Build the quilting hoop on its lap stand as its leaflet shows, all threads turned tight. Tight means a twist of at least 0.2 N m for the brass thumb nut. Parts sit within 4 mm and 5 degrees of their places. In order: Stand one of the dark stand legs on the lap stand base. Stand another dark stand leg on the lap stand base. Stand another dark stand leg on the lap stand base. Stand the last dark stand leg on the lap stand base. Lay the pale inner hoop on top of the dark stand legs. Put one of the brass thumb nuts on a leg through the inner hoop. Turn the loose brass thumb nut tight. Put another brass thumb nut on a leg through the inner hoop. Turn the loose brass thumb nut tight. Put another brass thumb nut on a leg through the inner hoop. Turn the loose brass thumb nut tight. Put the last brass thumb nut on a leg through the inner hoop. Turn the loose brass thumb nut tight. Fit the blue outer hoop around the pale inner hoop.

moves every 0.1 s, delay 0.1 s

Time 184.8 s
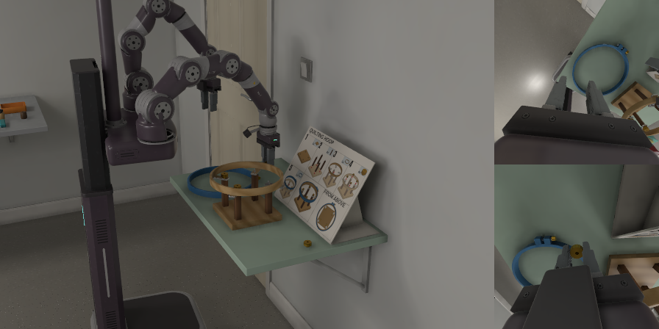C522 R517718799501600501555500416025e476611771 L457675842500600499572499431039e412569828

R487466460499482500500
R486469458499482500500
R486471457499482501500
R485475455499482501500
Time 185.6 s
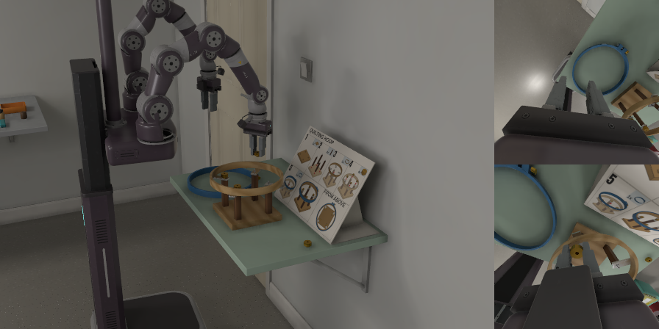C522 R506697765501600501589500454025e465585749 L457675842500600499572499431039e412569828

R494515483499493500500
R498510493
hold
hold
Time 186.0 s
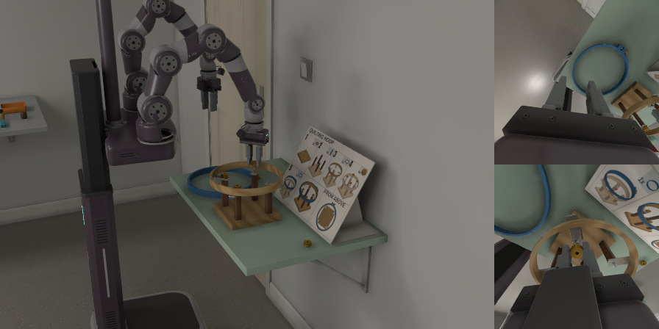C522 R503702757500600500593500464025e466587746 L458675842500600499572499431039e412569828

hold
hold
hold
hold
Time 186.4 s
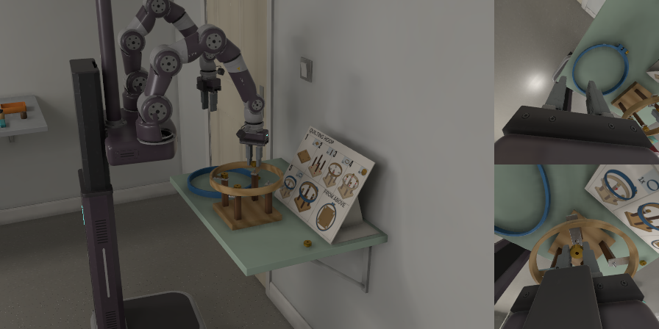C522 R503702757500600500593499464025e466587746 L457675842500600499572499431039e412569828

hold
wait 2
R499501500
R500503500
R501504500
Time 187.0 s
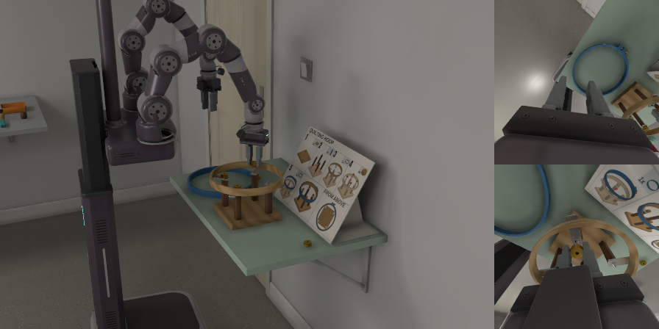C522 R503702757500600500593500464025e466587746 L457675842500600499572499431039e412569828

R500504500
R499505500
R499505500
R499505499
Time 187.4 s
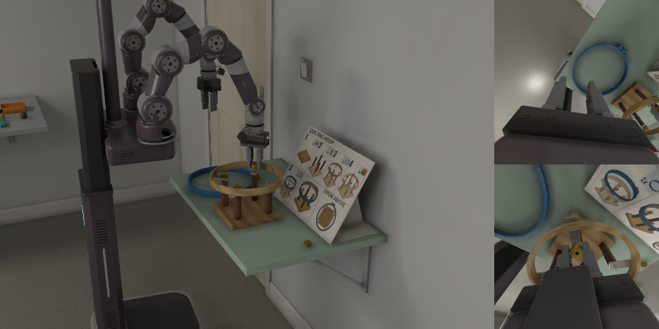C522 R504705757500600500593500464025e468589746 L458675842500600499572499431039e412569828

R499505499
R499505500
R499505500
R499504499
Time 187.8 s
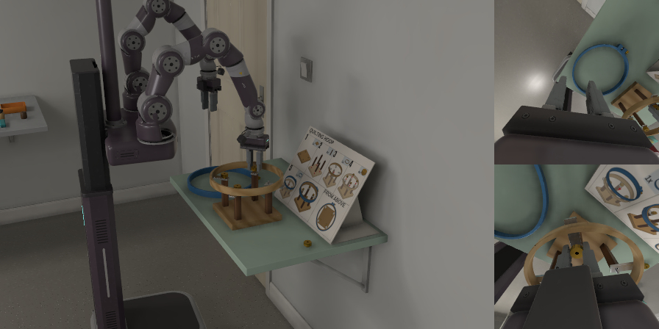C522 R504707757500600500593500464025e469590747 L457675842500600499572499431039e412569828

R499503499
R499499499
hold
hold
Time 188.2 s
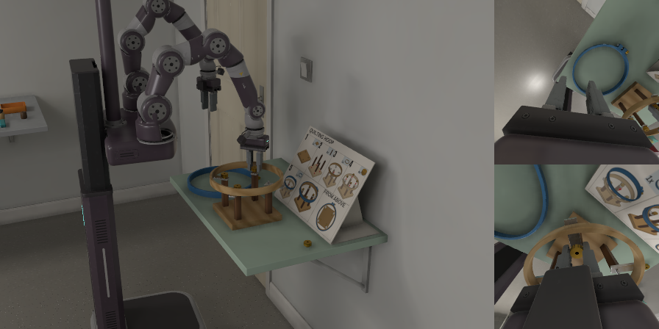C522 R504707757500600500593500464025e469591747 L457675842500600499572499431039e412569828

hold
hold
hold
R499499500500512500500
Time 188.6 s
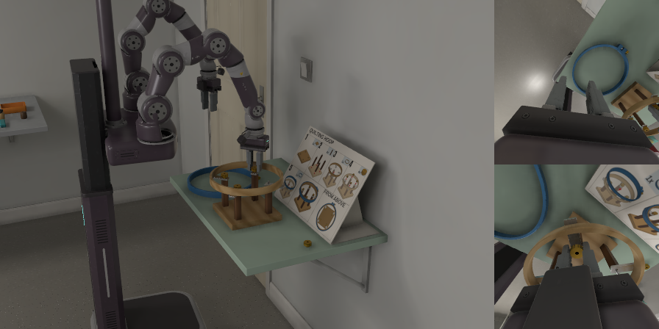C522 R504707757500600500593500464025e469590747 L457675842500600499572499431039e412569828

R499499499500525500500
R499499499500538500500
R499499499500547500500
R499499499500551500500
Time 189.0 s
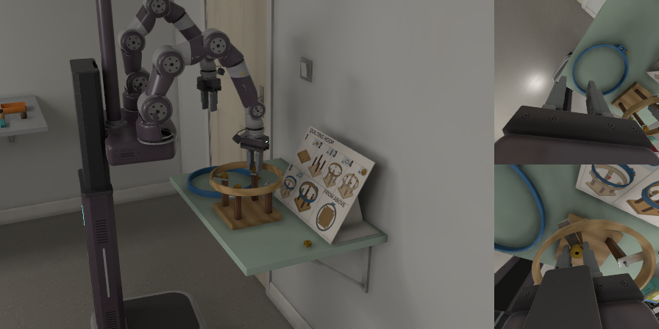C522 R504707757500600500577500437025e469590747 L457675842500600499572499431039e412569828

R499499499500552500500
R499499500499552500500
R499499500499553500500
R499499499500553500500
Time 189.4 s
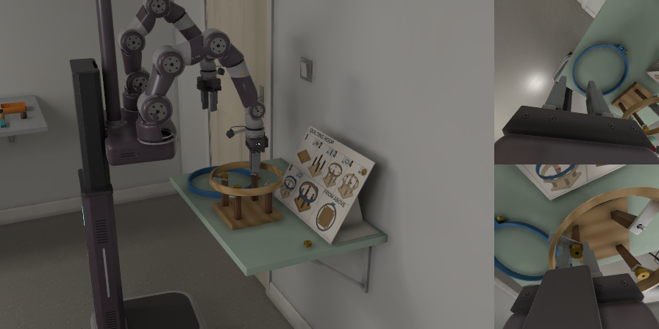C522 R504707757500600500514500401025e469590747 L457675842500600499572499431039e412569828

R499499499500553500500
R499499499499552500500
R499499500499552500500
R499499500500553500500
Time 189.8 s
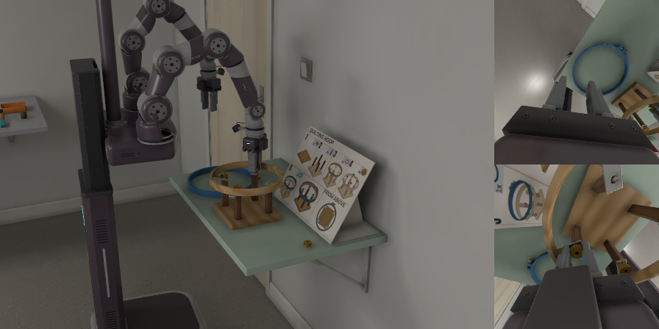C522 R504707757500600500442500419025e469590747 L457675842500600499572499431039e412569828

R499499500500553500500
R499500499500552500500
R499500500500552500500
R499500500500553500500
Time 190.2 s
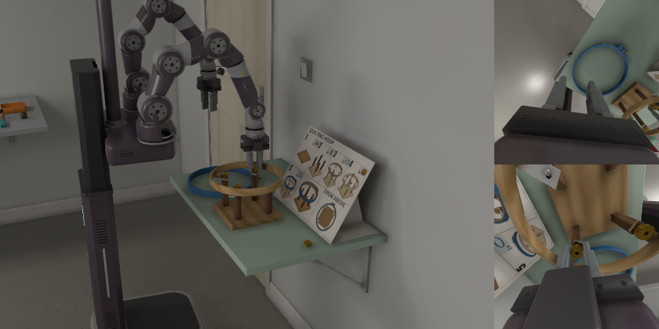C522 R504708757500600500402500481025e470591747 L457675842500600499572499431039e412569828

R499500500499553500500
R499500499500552500500
R499500499500551500500
R499500499500543500500
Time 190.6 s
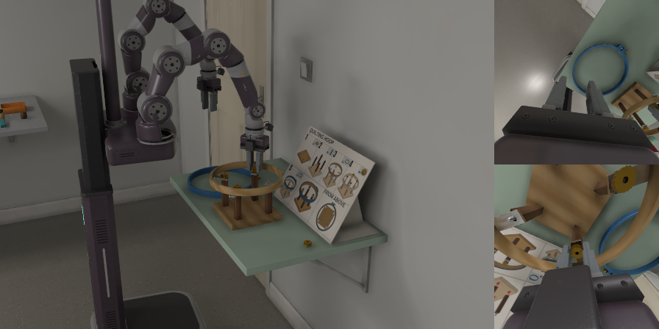C522 R504708757500600500415500553025e470591747 L457675842500600499572499431039e412569828

R499500500499531500510
R499500500500507500508
R499499500500483500500
R499499499500461500500
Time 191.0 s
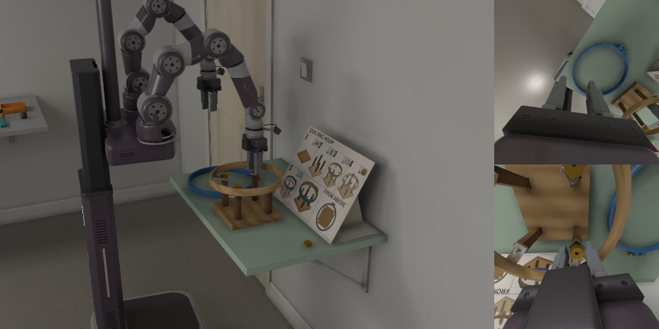C522 R504708757500600500445500583033e470591747 L457675842500600499572499431039e412569828

R499499500500448500500
R499499500500443500500
R499499500500442500500
R499499499501442500500
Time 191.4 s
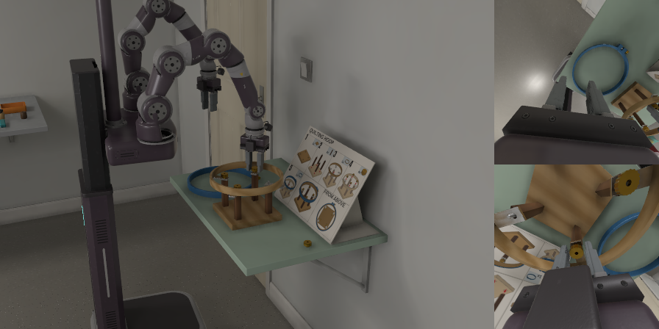C522 R503708757500600499405500531033e470591747 L457675842500600499572499431039e412569828

R499499499501442500500
R500499500500442500500
R499499500500442500500
R499499500500442500500
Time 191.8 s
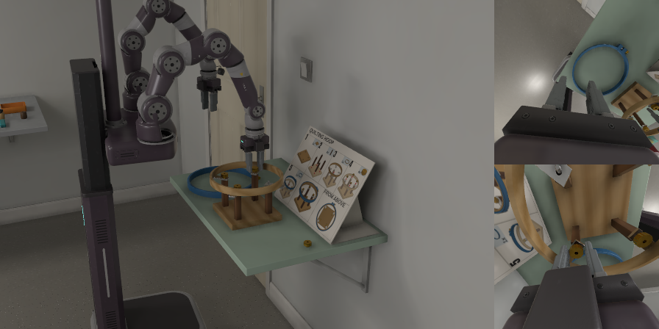C522 R504708757500600500413500451033e470591747 L457675842500600499572499431039e412569828

R499499499500442500500
R499500500500442500500
R499500500500442500500
R499499500500442500500
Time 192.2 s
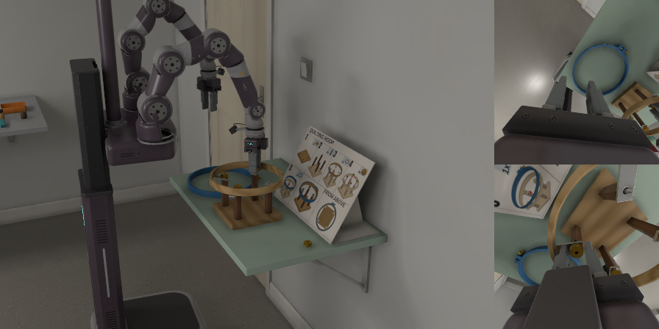C522 R504708757500600500489500401033e470591747 L457675842500600499572499431039e412569828

R499499499500442500500
R499499499500442500500
R499499499500442500500
R499499500500442500500
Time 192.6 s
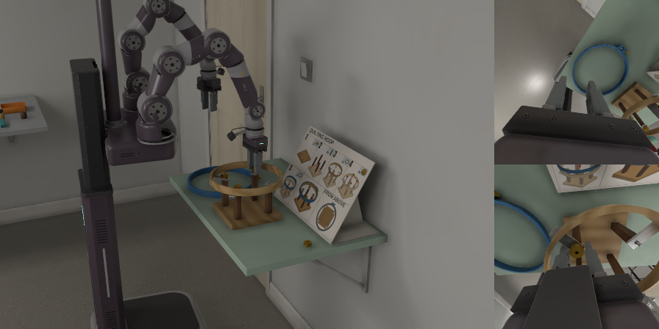C522 R504708757500600500558499419033e470590747 L457675842500600499572499431039e412569828

R499499500500442500500
R499500500500442500500
R499500500500442500500
R499499500500442500500
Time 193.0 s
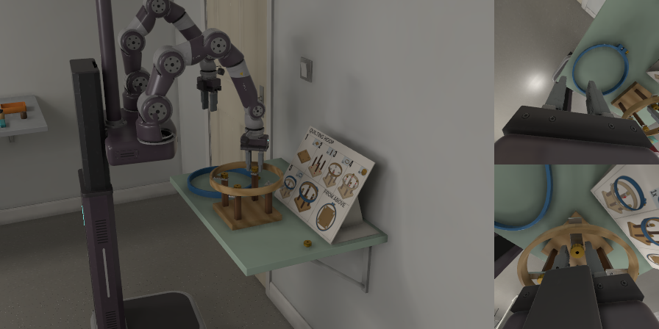C522 R503708757500600500600500499033e470591747 L457675842500600499572499431039e412569828

R499499499500441500500
R499499499500441500500
R499499500500442500500
R499499500500442500500
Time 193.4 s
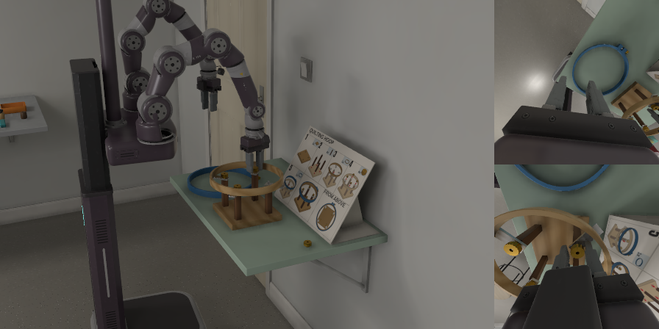C522 R503708757500600500575500567033e470590747 L457675842500600499572499431039e412569828

R499499500500444500500
R500499499501454500500
R500499499501466500500
R499499500500481500500
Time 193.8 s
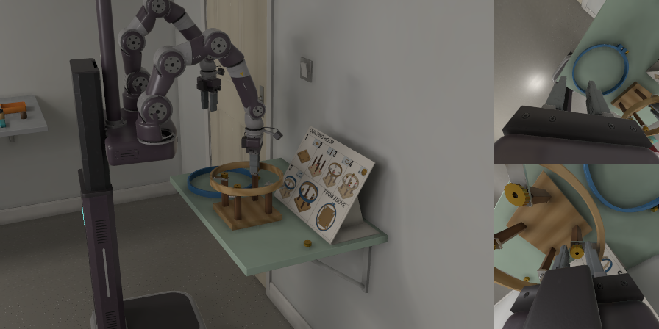C522 R504708757500600500507500600033e470590747 L457675842500600499572499431039e412569828

hold
R499499500
hold
R499500499500502500467
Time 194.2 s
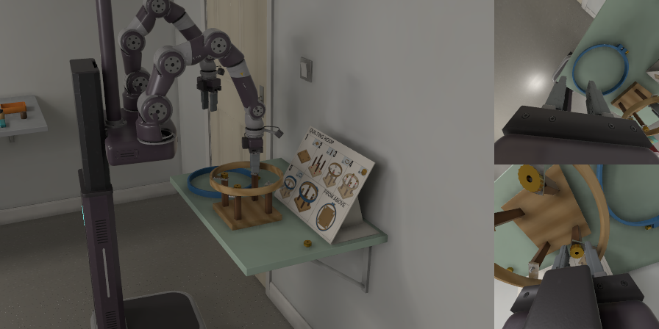C522 R504708757500600499490501600033e470590747 L457675842500600499572499431039e412569828

R499500499500512500500
R499499500500524500500
R499499500500540500500
R499499500500551500500
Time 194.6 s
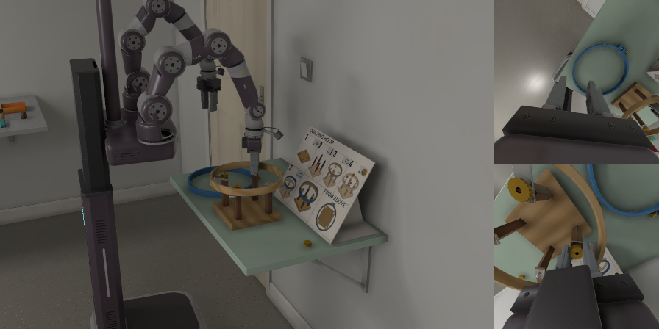C522 R503708757500600500514501599025e470591747 L457675842500600499572499431039e412569828

R499499500500557499500
R499499500500558499500
R500499500500558500500
R500499499500558500500
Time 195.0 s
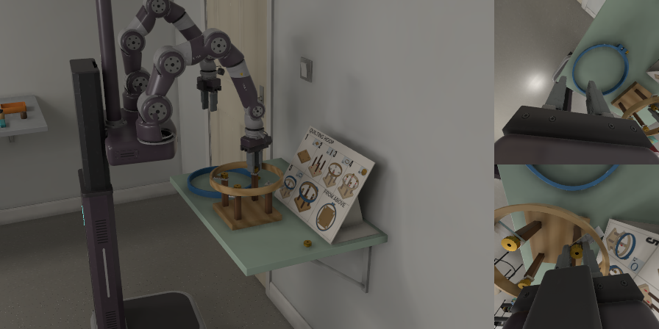C522 R503708757500600500581500558025e470590747 L457675842500600499572499431039e412569828

R500499499500558500500
R499499499499558500500
R499499499499558500500
R499499499499558500500
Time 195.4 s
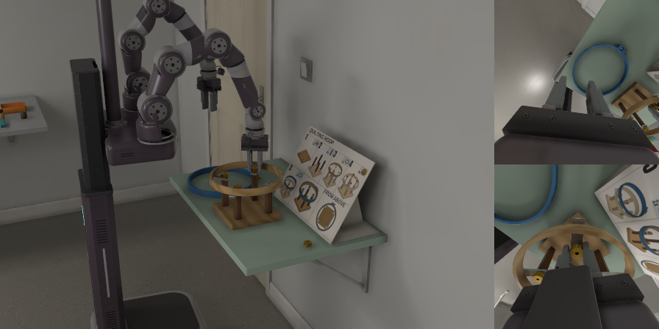C522 R504708757500600500598500478025e470591747 L457675842500600499572499431039e412569828

R499499499499558500500
R499499499499558500500
R499499500500558499500
R499499500500558499500
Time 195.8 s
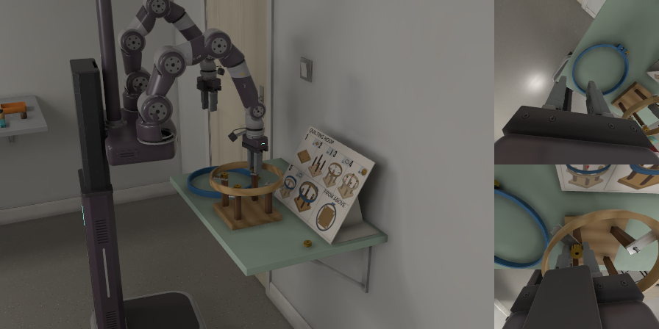C522 R504708757500600500550500413025e470591747 L457675842500600499572499431039e412569828

R499499499499558500500
R499499499500559500500
R499499499500559500500
R499499500499558500500
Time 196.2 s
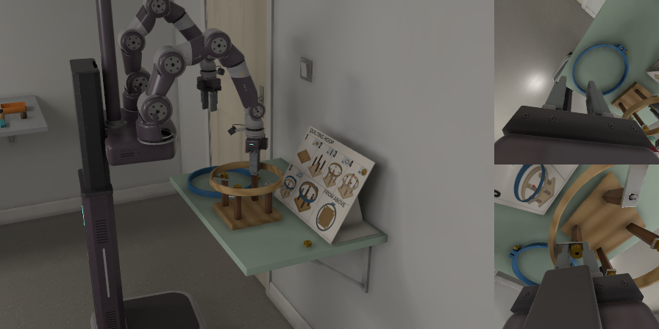C522 R503708757500600500468500405025e470590747 L457675842500600499572499431039e412569828

R499499500499558500500
R499499499499558500500
R499499499500558500500
R499499499500558500500
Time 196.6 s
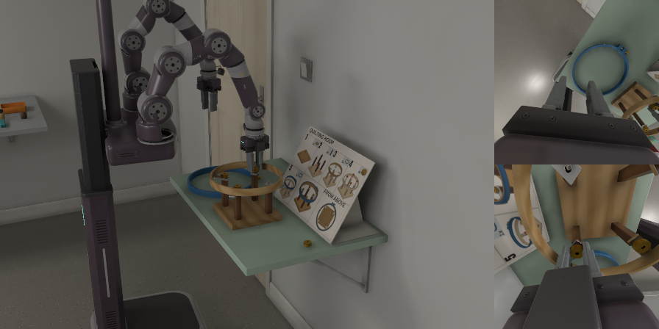C522 R504708757500600500408500460025e470590747 L457675842500600499572499431039e412569828

R499499500499558500500
R499499500499558500500
R499499500500558500500
R499499499500557500500
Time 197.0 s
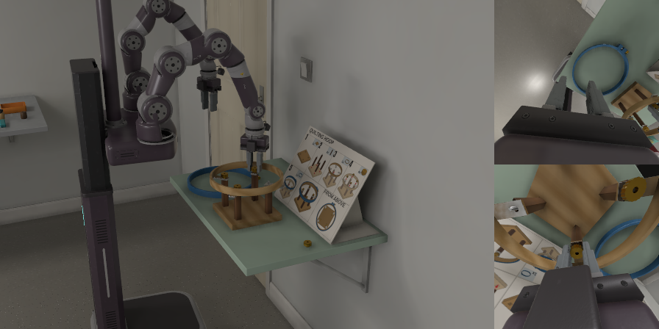C522 R504708757500600500409500541025e470591747 L457675842500600499572499431039e412569828

R499499499500547500500
R499499500500532500510
R499499500500507500508
R499499500500482500500
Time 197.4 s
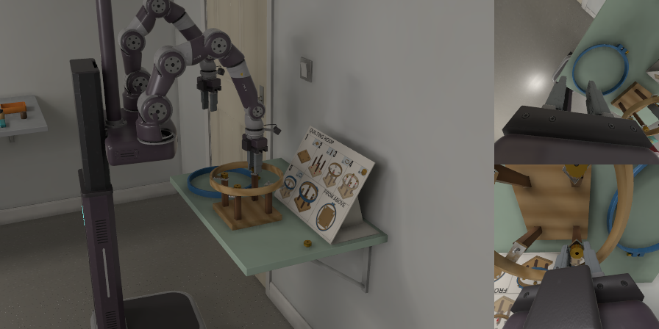C522 R503708757500600500446500584035e470590747 L457675842500600499572499431039e412569828

R500500499500461500500
R500500499500449500500
R499499500500443500500
R498499500500442500500
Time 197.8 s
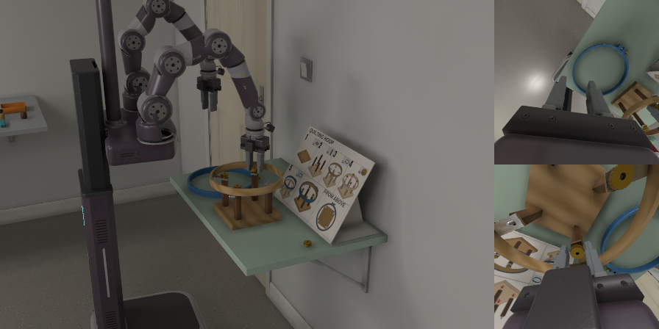C522 R504708757500600500409500541033e470591747 L457675842500600499572499431039e412569828

R499499500500442500500
R499499500500442500500
R499499500500442500500
R499499499501442500500
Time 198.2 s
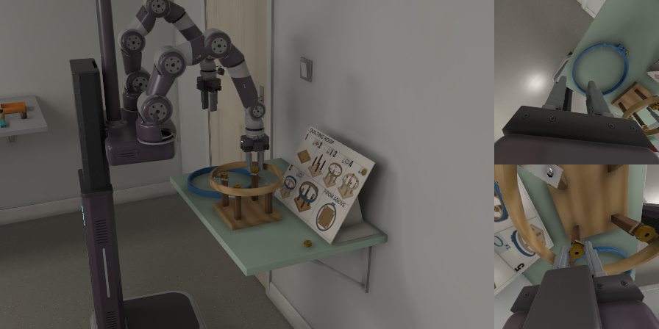C522 R504708757500600499408500460033e470591747 L457675842500600499572499431039e412569828

R499499499501442500500
R499499499500442500500
R499500500500441500500
R499500500500442500500
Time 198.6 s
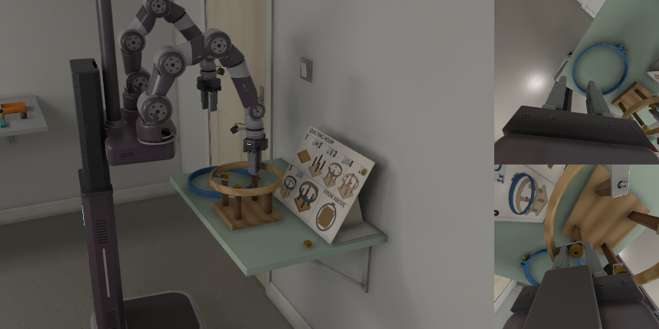C522 R503708757500600500469500405033e470590747 L457675842500600499572499431039e412569828

R500499500500442500500
R499499500500442500500
R499499500500442500500
R499499499500442500500
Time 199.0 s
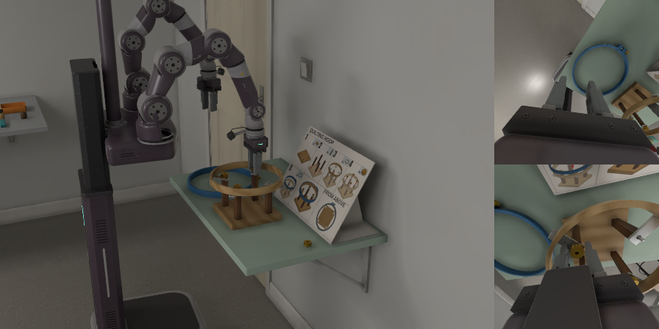C522 R504708757500600500550500413033e470591747 L457675842500600499572499431039e412569828

R499499499500442500500
R499499500500442500500
R499499500500442500500
R499499500500442500500
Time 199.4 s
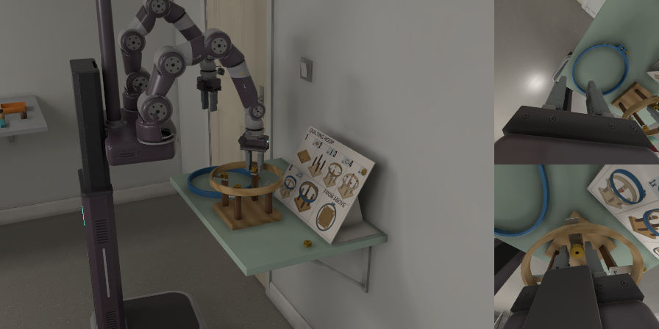C522 R504708757500600500598500479033e470591747 L457675842500600499572499431039e412569828

R499500500500442500500
R499500500501441500500
R500499499501441500500
R499499499500442500500
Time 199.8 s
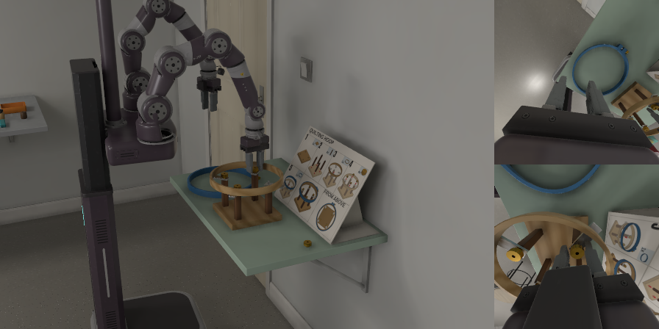C522 R503708757500600500581500559033e470591747 L457675842500600499572499431039e412569828

R499499500500442500500
R499499500500444500500
R499499500500454500500
R499499499501466500500
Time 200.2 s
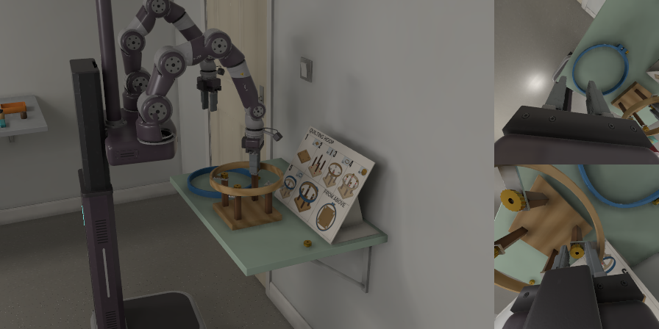C522 R504708757500600499513501599033e470591747 L457675842500600499572499431039e412569828

R499499499501481500500
hold
hold
hold
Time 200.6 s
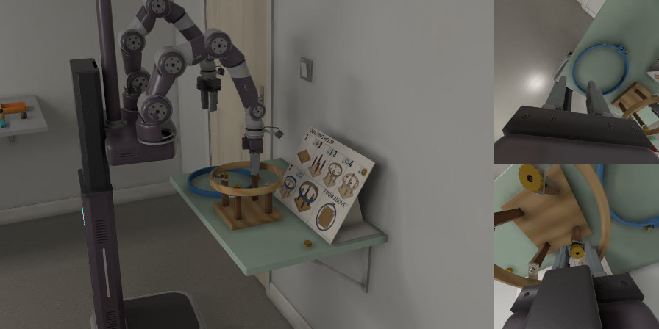C522 R504708757500600500490500599033e470591747 L457675842500600499572499431039e412569828

R499499500500512500467
R499499500500525500500
R499500500499541500500
R499500500499552500500
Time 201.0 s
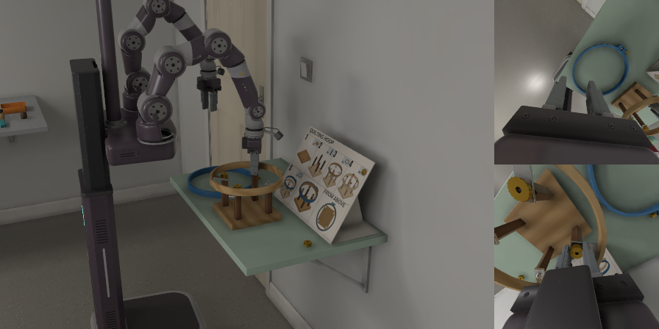C522 R503708757500600500513500599025e470590747 L457675842500600499572499431039e412569828

R499500500500557499500
R499500499500558499500
R500500499500558500500
R500500499500558500500
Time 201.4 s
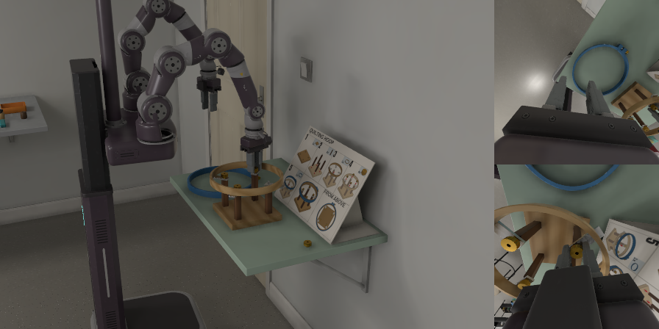C522 R503708757500600500587500549025e470590747 L457675842500600499572499431039e412569828

R500500499499558500500
R499500499499558500500
R499500499499558500500
R499500499500558500500
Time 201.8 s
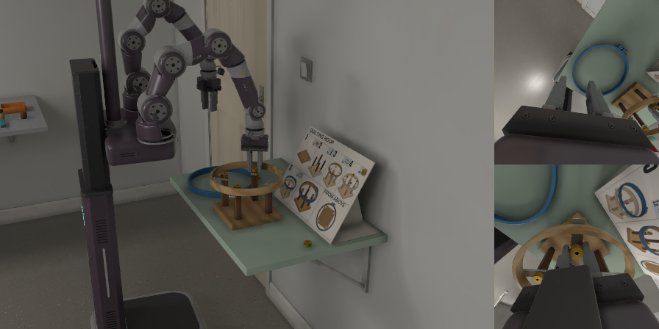C522 R504708757500600500598500478025e470591747 L457675842500600499572499431039e412569828

R499500499500558500500
R499500499499558500500
R499500500499558500500
R499500500500558500500
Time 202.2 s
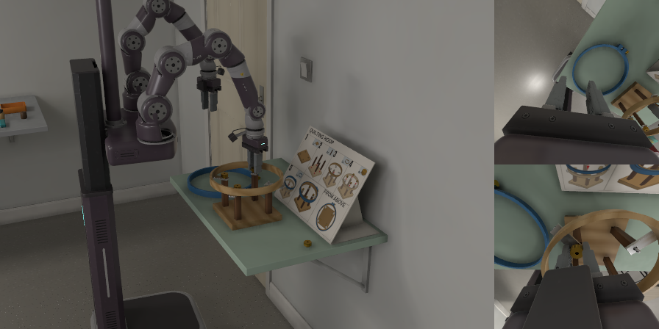C522 R504708757500600500550500413025e470591747 L457675842500600499572499431039e412569828

R499500499500558500500
R499500499500559500500
R499500499500559500500
R499500499499558500500
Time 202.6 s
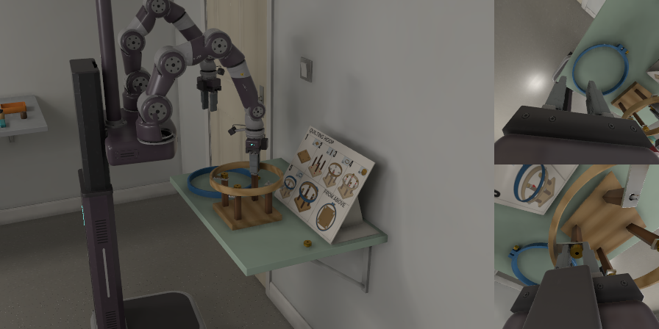C522 R504708757500600500468500405025e470591747 L457675842500600499572499431039e412569828

R499500500499558500500
R499500500499558500500e497503500 Le500499500
R499500499500558500500
R499500499500558500500
